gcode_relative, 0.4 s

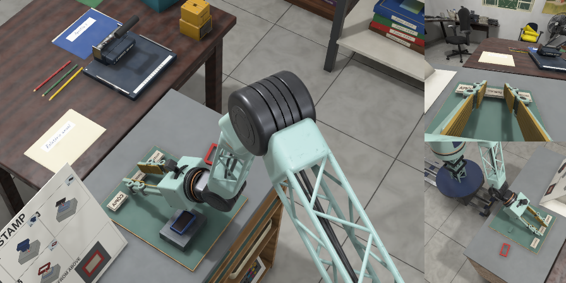R 983 -326 52, 84 0 -54, 0 -100 0, 53. Camera 253 371 1538, 34 -49 -80, -83 -57 0

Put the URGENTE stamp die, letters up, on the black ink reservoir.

G91 G1 X-37.9 Y9.6 Z34.1 A0.0 B0.0 C0.0 S48.1
